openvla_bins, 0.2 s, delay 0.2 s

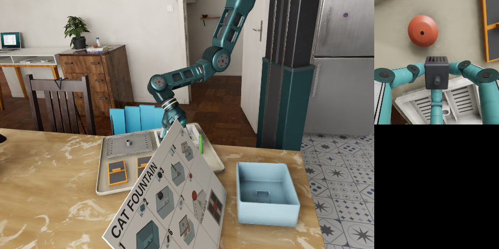R -39 79 1006, 6 89 45, -80 -23 56, 37, tips 0 -27 152, 24 14 152, -23 13 151. Base. Camera 592, -6 -89 -46

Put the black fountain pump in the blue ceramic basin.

156 128 102 128 128 128 39 128 128 128 128 128 128 128 128 128 128 128 128
